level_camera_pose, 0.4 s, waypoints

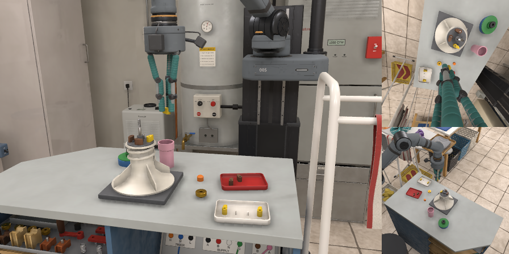R -65 186 849, 0 100 -1, -72 0 70, 13. Camera 436, -1 28 96, 100 2 0
R484547462500600499428500570013

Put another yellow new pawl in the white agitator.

R467546477499600500414499551009
